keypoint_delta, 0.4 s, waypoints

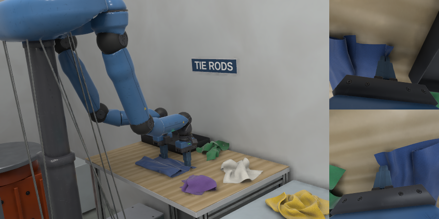R 50 671 1768, 1 100 1, -80 1 -60, 0. L -63 671 1911, 0 100 1, 80 -1 60, 2. Base. Camera 1544, -2 22 98, 100 9 0

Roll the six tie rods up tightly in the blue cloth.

R501492501511500508487499490 L499502500503501502496501497 B500500500
